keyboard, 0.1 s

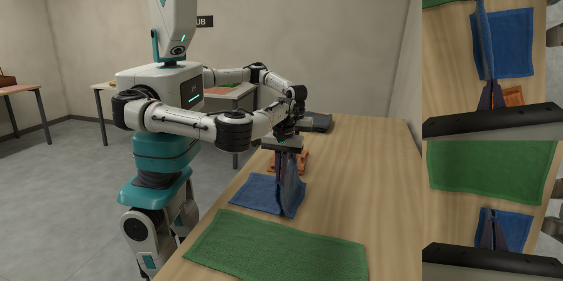R 222 504 897, 0 100 0, -90 0 43, 5. L 314 505 1094, 0 100 0, -91 0 42, 5. Base. Camera 1436, -1 36 93, 100 3 0

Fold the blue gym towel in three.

R> a8 r2 w4 l1 x5 L> a7 r2 w4 l1 x5
